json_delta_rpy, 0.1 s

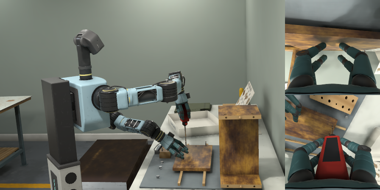R 573 -64 212, 17 -6 -98, 34 94 1, 35, tips 19 -27 129, 19 24 129, -19 25 130, -19 -25 130. L 461 -209 66, 66 -42 -62, 54 84 0, 30, tips 18 24 131, 19 -23 131, -19 -22 131, -19 22 131. Base. Camera -614 -1853 770, 45 87 -20, 88 -47 -6

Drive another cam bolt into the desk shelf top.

{"right": {"position": {"x": 0.0, "y": -0.1, "z": -1.3}, "grip": 0.18}, "left": {"grip": 0.14}}
